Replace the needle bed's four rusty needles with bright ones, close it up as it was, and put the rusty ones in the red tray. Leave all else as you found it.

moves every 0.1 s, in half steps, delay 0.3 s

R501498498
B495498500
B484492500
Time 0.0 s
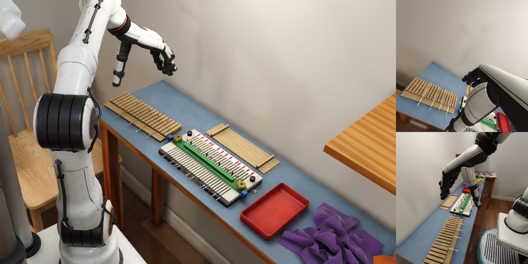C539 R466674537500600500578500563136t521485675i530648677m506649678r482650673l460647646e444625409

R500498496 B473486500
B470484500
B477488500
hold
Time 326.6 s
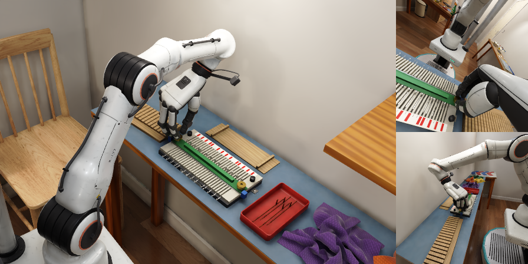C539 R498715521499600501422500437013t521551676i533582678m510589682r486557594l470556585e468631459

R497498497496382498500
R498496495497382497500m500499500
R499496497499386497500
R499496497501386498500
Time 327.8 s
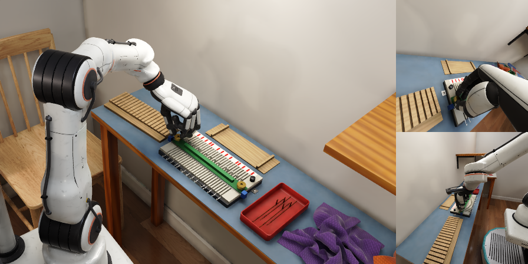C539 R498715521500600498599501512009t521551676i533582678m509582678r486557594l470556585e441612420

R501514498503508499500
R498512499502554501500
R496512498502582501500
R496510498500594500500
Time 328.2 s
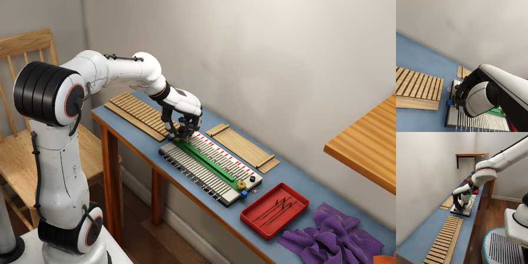C539 R498716521501600500591500541008t521551676i533582678m509580677r486557594l470556585e439611413

R498510499497600501500m500502502
R497512501498604504500
R497510501498608504500
R498512499498610504500
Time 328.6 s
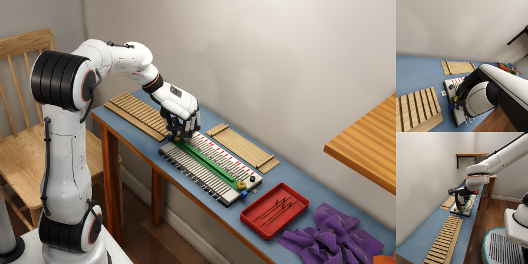C539 R498716521501600501597499476008t521551676i533582678m509580677r486557594l470556585e443613430

R498512499499614502500m501502502
R499512502499618502500m501502503
R499512502500618504500
R501512503501616503500m500502503
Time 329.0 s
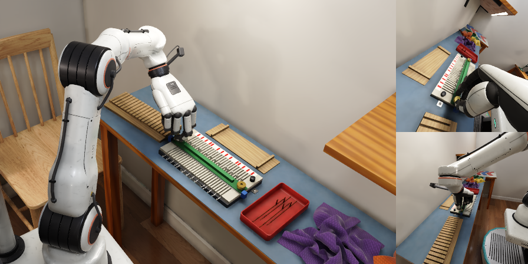C539 R498716521501600501546500411009t521551676i533582678m509581677r486557594l470556585e450622452

R502512501501616503500
R504512502501612503500
R504512500502604501500m500504503
R505510498502594501500
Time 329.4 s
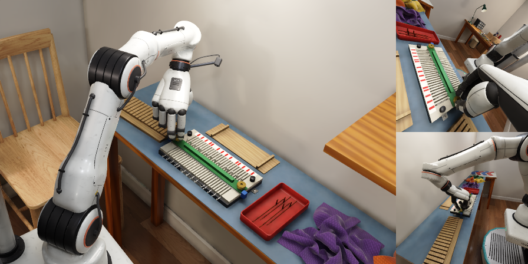C539 R498716521501600499460500408008t521551676i533582678m509580677r486557594l470556585e462631463

R503502497502558501500m500505504
R503492497504516502500m500506504
R501492498504470500500
R499496497503430499500
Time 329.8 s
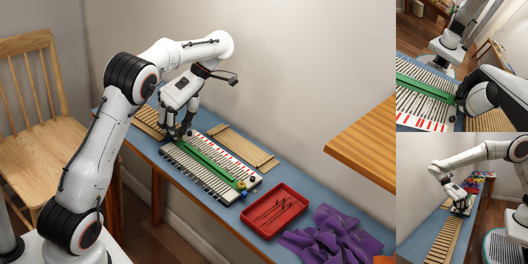C539 R498716521500600499413499450008t521551676i533582678m509580678r486557594l470556585e469631459

R497498501500408500500m500498498
R498498499498396499500m500497497
R496498498499386497500m500497498
R497498497499384497500
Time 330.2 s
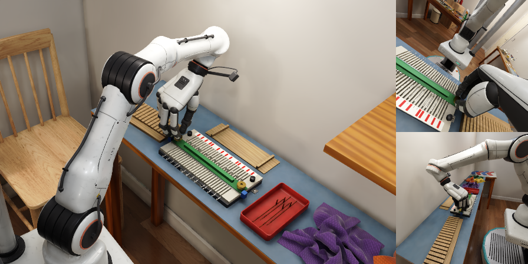C539 R498715521499600501442500419011t521551676i533582678m509585680r486557594l470556585e465631462

R497498497499382497500m500499500
R498496495499382497500
R497494497499384497500
R499496497501386498500
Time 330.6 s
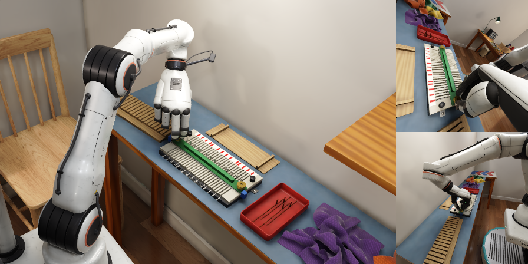C539 R498715521499600501525501403009t521551676i533582678m509582678r486557594l470556585e453625457

R499496497501390498500
R500496496501394498500
R497496497503398499500
R500496496503404499500
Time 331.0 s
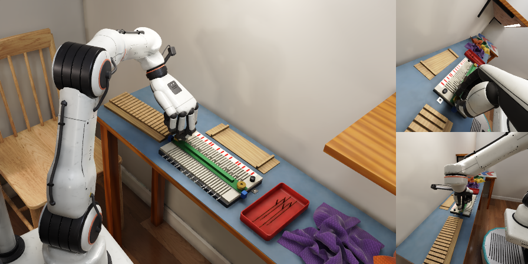C539 R498715521499600499590501457009t521551676i533582678m509582678r486557594l470556585e444615437

R500496496503406499500
R502496496504426500500
R502496496504464500500
hold
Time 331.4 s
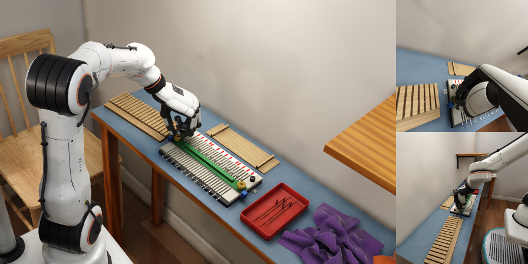C539 R498715521500600498598501522009t521551676i533582678m509581678r486557594l470556585e441612420

hold
hold
R500508500
R500518500500506500500
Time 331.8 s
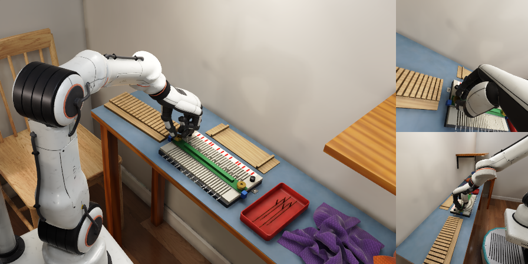C539 R498715521500600499589500546009t521551676i533582678m509581678r486557594l470556585e438611411

R498516499500538500500
R496512498500572500500
R496512498499590502500m500502501
R496512498499596502500m500502502
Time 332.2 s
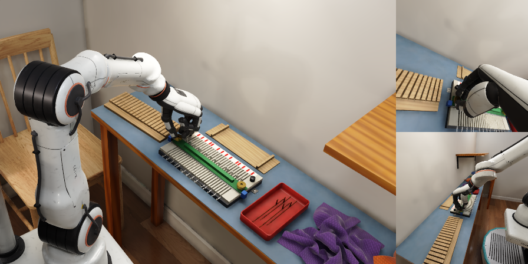C539 R498716521500600500594500534008t521551676i533582678m509580677r486557594l470556585e439611414

R496512498497602501500
R496510500497608503500t500501500
R497512501498612504500
R498512499498614504500m501502502
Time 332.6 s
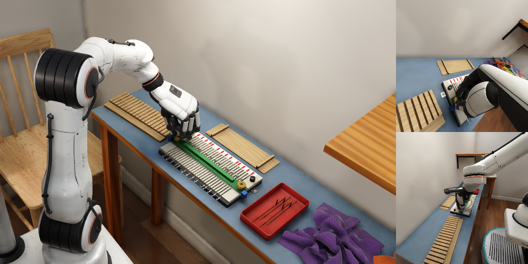C539 R498716521501600501594499465009t521551676i533582678m509581677r486557594l470556585e443614433

R497512501498614504500
R499512502500614504500
R501512503501618503500m500502502
R502512501501618503500
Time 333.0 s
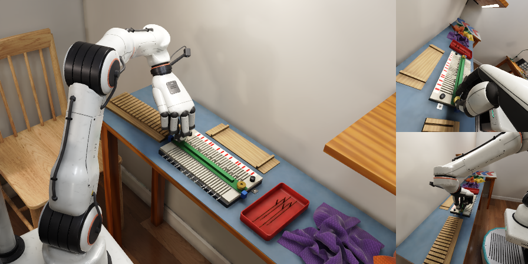C539 R498716521501600500535500406008t521552676i533582678m509581677r486557594l470556585e452623455

R502512501501614503500m500501503
R504512502501604503500m500502503
R504510500504598502500
R504504500504574502500
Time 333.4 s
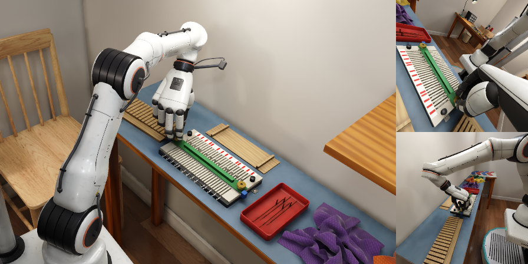C539 R498716521501600499449500414008t521552676i533582678m509581677r486557594l470556585e464632463

R503496497502534501500m500504504
R501492498503488499500m500504503
R499494497503444499500
R498496499502416501500m500503501
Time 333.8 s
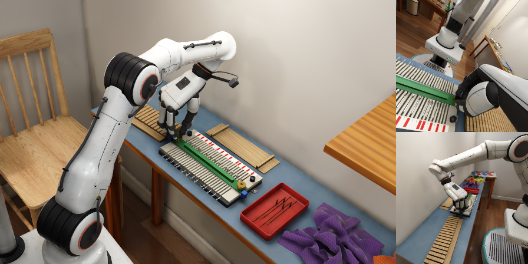C539 R498715521500600499413499451008t521552676i533582678m509581679r486557594l470556585e469631459

R498500499500400500500m500499498
R496500498498390499500m500497498
R496498498499386497500m500497498
R497496497499384497500
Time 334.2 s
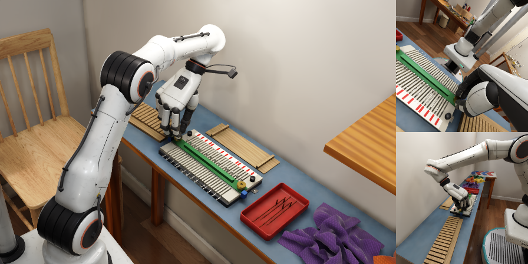C539 R498715521499600501453501412010t521552676i533582678m509584680r486557594l470556585e464631462

R497496497498380499500
R497496497498384499500
R499498497501386498500
R497496497501390498500
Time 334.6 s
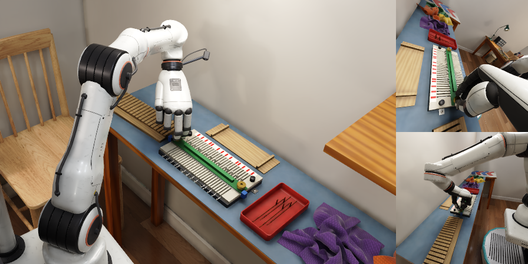C539 R498715521499600500538501408008t521552676i533582678m509582678r486557594l470556585e452623454

R498496495501392498500
R500496496503396499500
R499498497503400499500
R497498497503404499500
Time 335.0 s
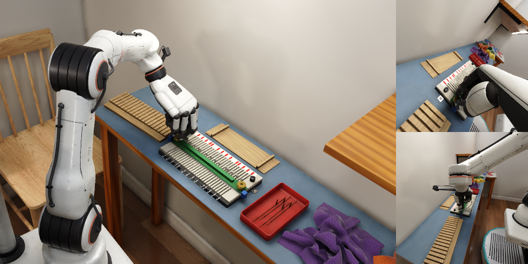C539 R498715521499600499595500468008t521552676i533582678m509582678r486557594l470556585e443614433

R500498496503414499500
R502506496504448500500
R502514496504488500500
R499514497502536501500
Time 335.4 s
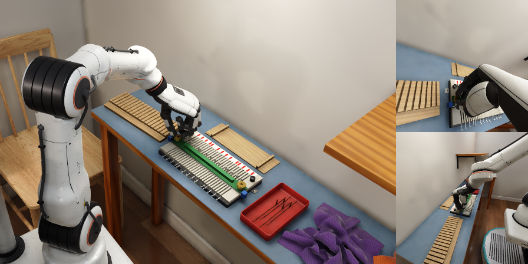C539 R498715521500600498595501531008t521552676i533582678m509582678r486557594l470556585e440612417

R496512498500572500500m500502501
R496512498500590500500
R496512498499596502500m500502502
R496510498497604503500m500502502
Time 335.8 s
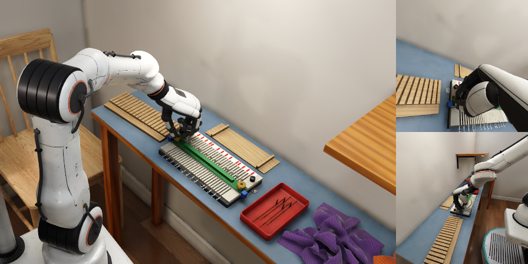C539 R498716521500600501598499519008t521552676i533582678m509580677r486557594l470556585e440611418

R497510501497606503500
R497512501497610501500m500503502
R497512501499614502500
R497512501500616504500m500502503
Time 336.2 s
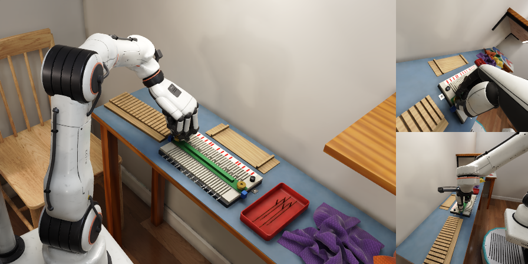C539 R498716521501600501584500446008t521552676i533582678m509581677r486557594l470556585e445616440

R500512500500616504500
R500512500500616504500
R501512503501616503500
R501512503501614503500
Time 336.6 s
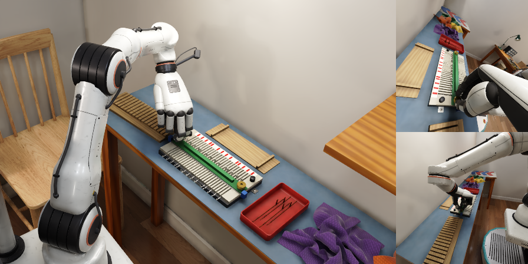C539 R498716521501600500512500401008t521552676i533582678m509581677r486557594l470556585e455626459

R504512502501608503500m501503503
R505512498502598501500
R503510497502572501500
R503510497502534501500m501505504
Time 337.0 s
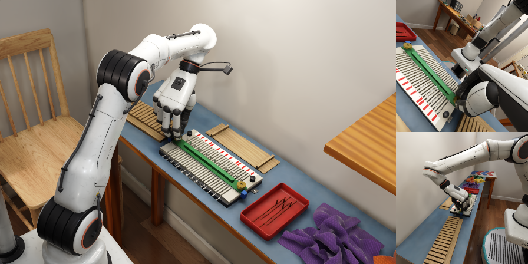C539 R498716521500600499433500426007t521552676i533582678m509580677r486557594l470556585e466632462

hold
R503510499503500499500m500506504
hold
Rm500506504
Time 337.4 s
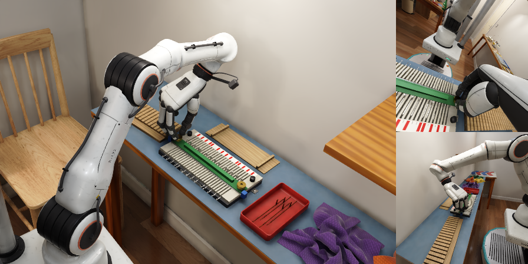C539 R498716521499600499412499452007t521552676i533582678m509580677r486557594l470556585e469631459

Rm500507504
R503504499
R501494498500496500500
R499492497500468500500
R499496497501434498500m500504501
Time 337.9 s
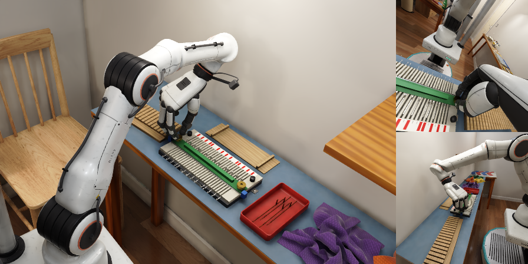C539 R498716521500600500412500452008t521552676i533582678m509580678r486557594l470556585e469630458

R498498499501412498500m500497497
R496498498498398499500m500495497
R494498498498386499500
R497498497499382497500m500498499
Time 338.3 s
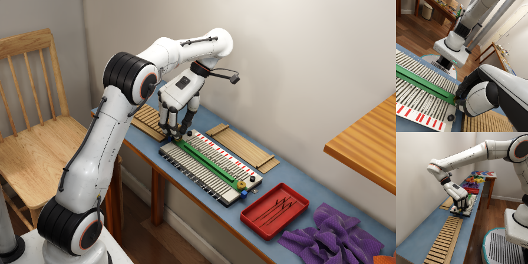C539 R498715521500600501433501426011t521552676i533582678m509587681r486557594l470556585e465631461

R497498497499382497500
R497496497499384497500
R499496497499384497500
R499496497499388497500
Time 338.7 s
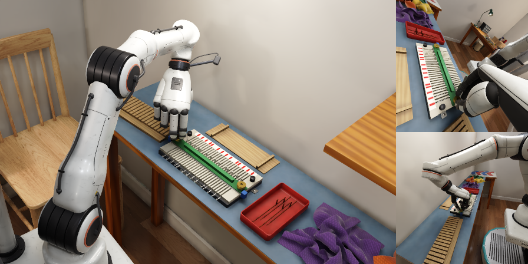C539 R498715521499600501512501401008t521552676i533582678m509582678r486557594l470556585e454625457

R497498497501390498500
R498496495503394499500
R498496495503396499500
R499496497503400499500
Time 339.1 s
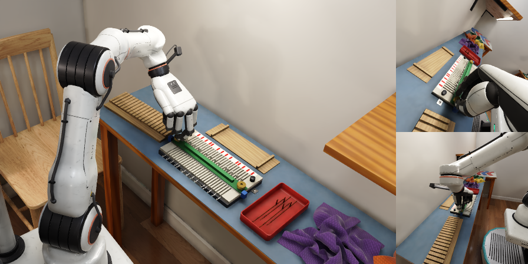C539 R498715521499600499584500445008t521552676i533582678m509582678r486557594l470556585e444615438

R499498497503404499500
R502500496503422499500
R502508496504460500500
R501514498504502500500
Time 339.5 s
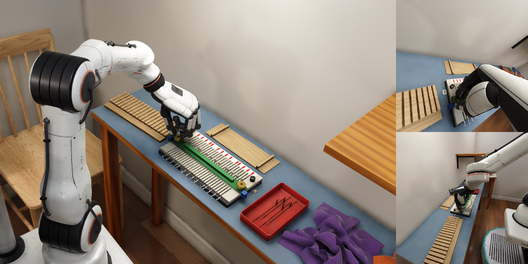C539 R498715521499600499599501511008t521552676i533582678m509582678r486557594l470556585e441612420

R499512497502548501500
R497510497500580500500
R496510498500594500500m500501502
R498510499497598501500
